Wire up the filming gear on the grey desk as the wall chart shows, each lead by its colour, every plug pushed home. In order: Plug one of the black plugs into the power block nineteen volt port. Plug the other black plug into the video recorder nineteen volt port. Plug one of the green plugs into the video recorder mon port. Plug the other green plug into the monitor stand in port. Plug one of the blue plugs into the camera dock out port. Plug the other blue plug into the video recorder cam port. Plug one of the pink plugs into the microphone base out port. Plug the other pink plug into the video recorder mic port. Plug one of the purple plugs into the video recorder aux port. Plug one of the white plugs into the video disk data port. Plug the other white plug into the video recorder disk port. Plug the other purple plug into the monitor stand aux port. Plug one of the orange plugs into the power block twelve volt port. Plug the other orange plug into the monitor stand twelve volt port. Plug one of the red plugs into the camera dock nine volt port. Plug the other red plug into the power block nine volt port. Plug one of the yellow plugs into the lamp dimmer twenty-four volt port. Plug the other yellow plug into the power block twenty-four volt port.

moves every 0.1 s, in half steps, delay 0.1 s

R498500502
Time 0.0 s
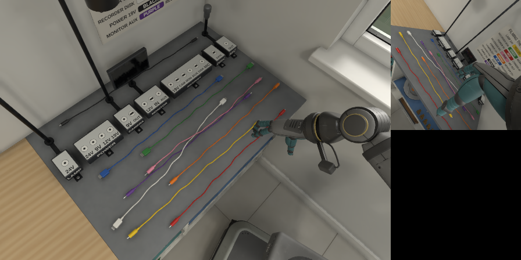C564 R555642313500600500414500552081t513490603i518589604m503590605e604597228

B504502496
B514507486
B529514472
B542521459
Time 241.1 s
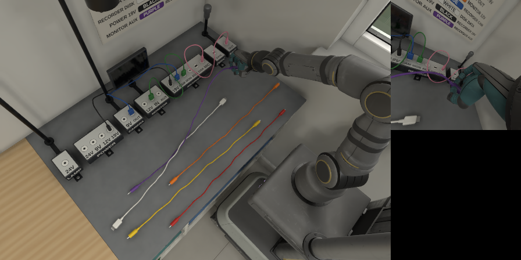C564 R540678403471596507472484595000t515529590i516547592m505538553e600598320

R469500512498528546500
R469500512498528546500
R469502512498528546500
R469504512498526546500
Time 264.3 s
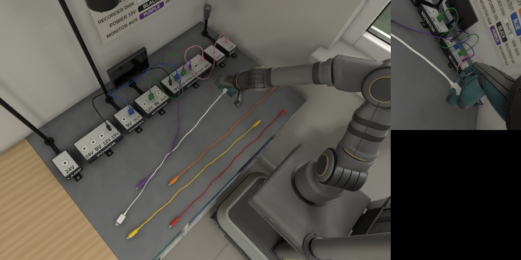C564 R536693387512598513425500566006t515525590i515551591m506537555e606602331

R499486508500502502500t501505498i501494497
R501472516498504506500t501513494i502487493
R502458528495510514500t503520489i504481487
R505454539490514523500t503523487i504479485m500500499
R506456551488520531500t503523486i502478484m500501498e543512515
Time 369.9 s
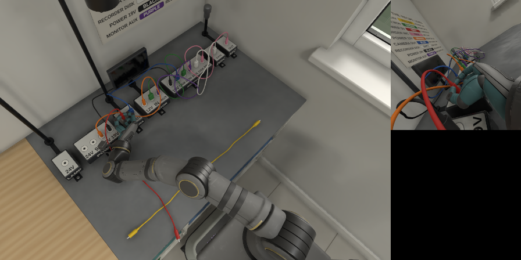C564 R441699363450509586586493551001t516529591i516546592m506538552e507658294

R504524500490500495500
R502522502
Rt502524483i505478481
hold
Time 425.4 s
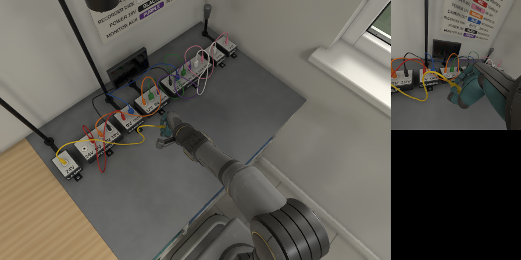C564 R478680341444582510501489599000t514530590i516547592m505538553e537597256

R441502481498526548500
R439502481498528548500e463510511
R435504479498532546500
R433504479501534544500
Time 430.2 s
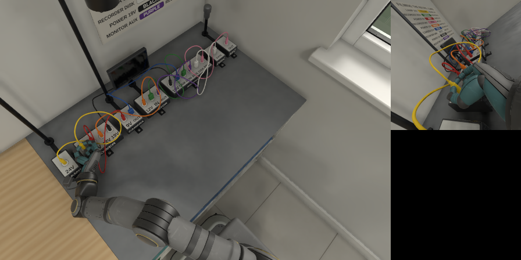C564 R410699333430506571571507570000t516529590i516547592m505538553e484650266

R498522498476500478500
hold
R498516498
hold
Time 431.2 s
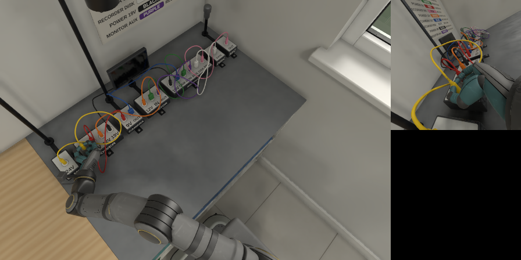C564 R410701333432524569573507568000t516530590i516547592m505538553e485646268

R498518494
hold
hold
R500518496494500498500
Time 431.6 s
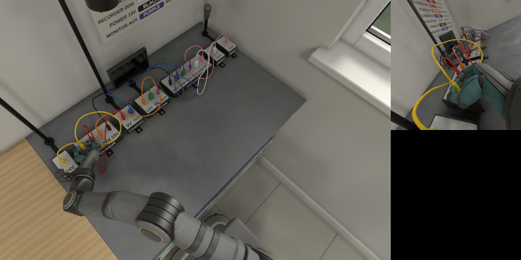C564 R410701333433532568573507568000t516530590i516547592m505538553e486644268

hold
hold
hold
hold
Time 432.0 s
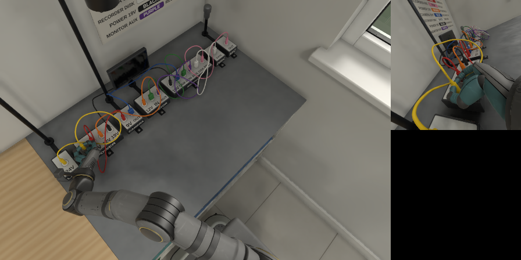C564 R410701333434533567573508568000t516530590i516547592m505538553e486644268

hold
R500508498t502521487i504479484
R502498500t500512494i502488492m500499504
R502494502t499501499i500500498m500498507
R502490502t498497501i499505499m500500505
R500482502i499505499m500500505
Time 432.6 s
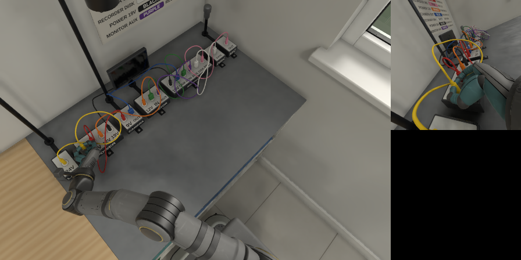C564 R410701333434534567573508568001t515529590i516548592m505537556e487643268

R500476502i499505500m500500504
R502478502
R502484502
hold
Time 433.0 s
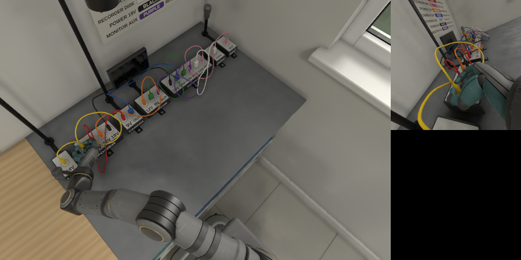C564 R410698333434534567573508568005t514527591i515552591m505536562e487641268

Ri500500501
Ri500499500
hold
Ri500499500
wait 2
R513492491
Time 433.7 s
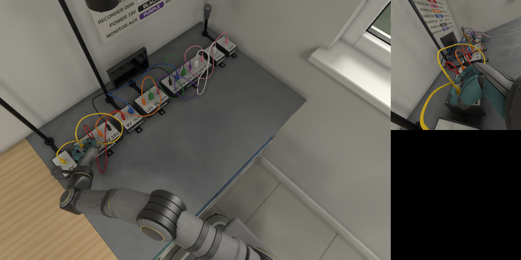C564 R410697333434534567573508568005t514526591i515552592m505536562e487640269

R526482478
R543464461
R554446448502498500500
R565424441504496500500
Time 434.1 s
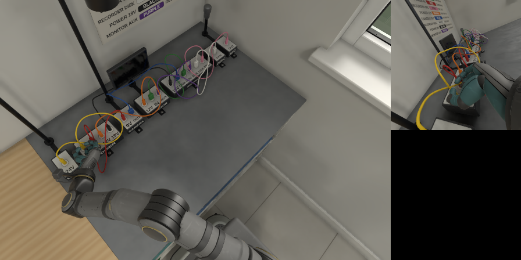C564 R414694330433534567573508568005t514526591i515552592m505536562e489636268

R575410438506494500500
R594414447506490498500
R613432463504484496500
R631470488496476494500
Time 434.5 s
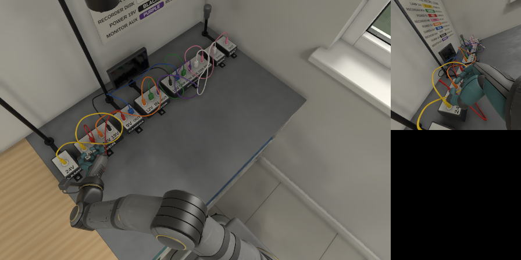C564 R425682320431532565570506571005t514526591i515552592m505536562e497620264

R638506509489472493500
R635546523479470490500
R622574526475472490500
R593592521475478490500
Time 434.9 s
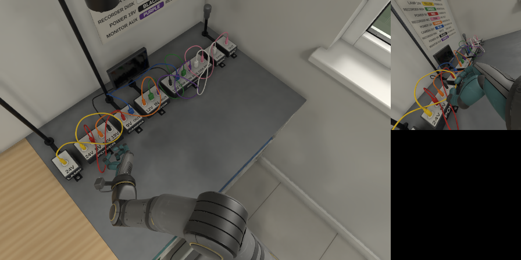C564 R444683320423537552559508581005t514526591i515552592m505536562e512606261

R563596515479484492500
R534584507486490495500
R516566503e487528539
R506540500
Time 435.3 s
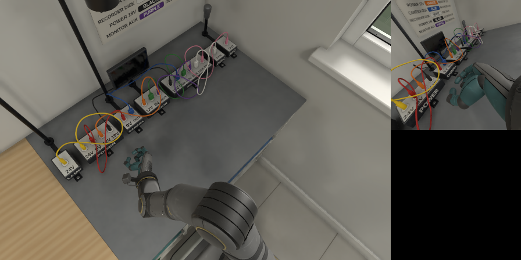C564 R454696322421545541552514584005t514526591i515552592m505536562e516606264

hold
R500508502
R500502502
hold
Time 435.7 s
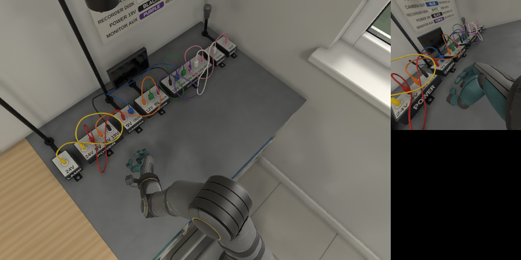C564 R454700322421545541552515584005t514526591i515552592m505536562e514609268

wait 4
R502482500t500494500i499506500
R502466498t499489500i499511500
R504448496t499484500i498516499
R504442496t499484505i499518505
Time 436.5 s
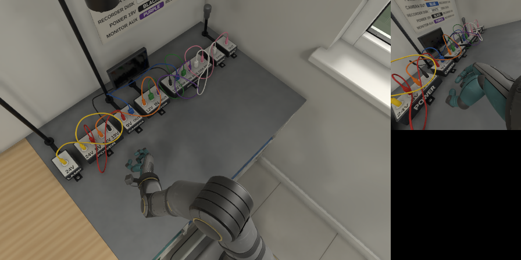C564 R454699322421546540551515584012t514522591i514557592m505536562e515608267

R504446496t499486507i499512507
R504456498i500508507
Ri500503503
R502486500t500498501
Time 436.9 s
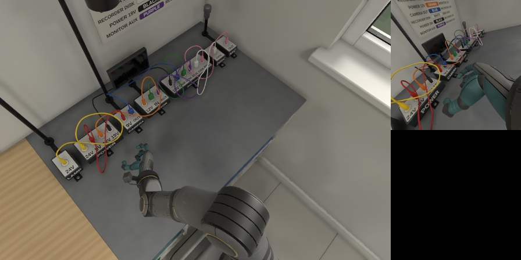C564 R455691321421545541552515584038t513505597i513575598m505536562e520603261

Rt500499501
hold
hold
R500484502
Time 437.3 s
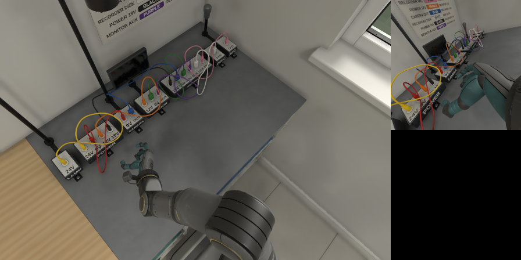C564 R455689321421545540552515584041t513503599i513576599m505536562e521603260

R500468502
R500444502
R500426500
R500416500
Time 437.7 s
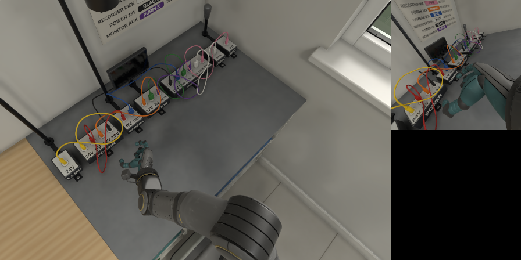C564 R455684322421546541552515584041t513502599i513576599m505536562e523601258

R500416500
R500428500
R500444500
R500464502
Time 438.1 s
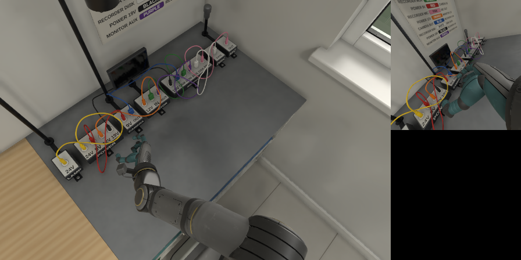C564 R455672321421546541552515584041t513502599i513576599m505536562e529597250

hold
R500492502
hold
hold
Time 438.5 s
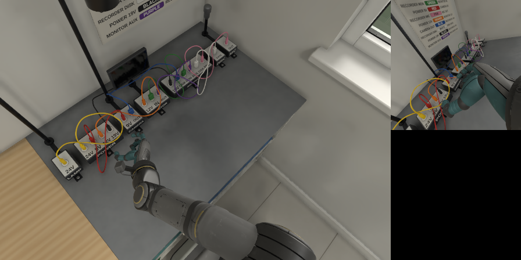C564 R455669321421546541552515584041t513502599i513576599m505536562e531596247

hold
hold
hold
hold
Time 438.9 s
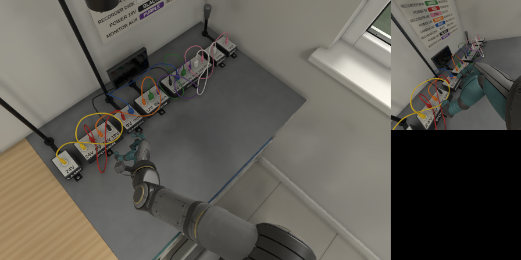C564 R455669321421545541552515584041t513502599i513576599m505536562e531596247

hold
hold
hold
hold
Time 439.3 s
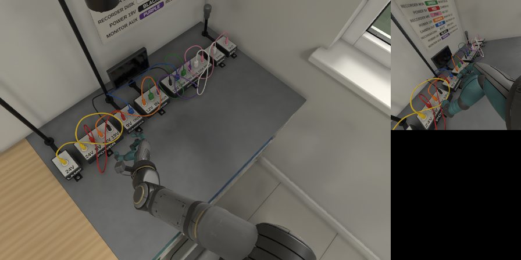C564 R455669321421545541552515584041t513502599i513576599m505536562e531596247

done
